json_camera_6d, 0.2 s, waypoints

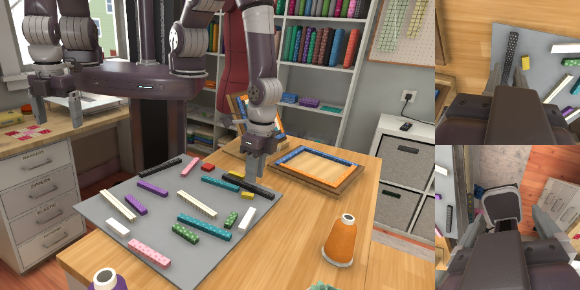R -425 -65 743, -5 91 41, -99 -11 11, 94. L 98 79 736, -5 91 41, -61 30 -74, 27. Base. Camera 1130, 5 -91 -41
{"right": {"position": [-0.425, -0.065, 0.743], "rotation": [-0.146, 0.398, -0.906, -0.988, -0.105, 0.113], "gripper": 0.094}, "left": {"position": [0.098, 0.079, 0.736], "rotation": [0.794, 0.288, -0.535, -0.605, 0.295, -0.739], "gripper": 0.027}, "base": [0.000, 0.000, 0.000]}

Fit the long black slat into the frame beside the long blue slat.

{"right": {"position": [-0.426, -0.064, 0.743], "rotation": [-0.146, 0.399, -0.905, -0.988, -0.106, 0.113], "gripper": 0.094}, "left": {"position": [0.098, 0.083, 0.738], "rotation": [0.798, 0.287, -0.531, -0.601, 0.296, -0.743], "gripper": 0.027}, "base": [0.000, 0.000, 0.000]}
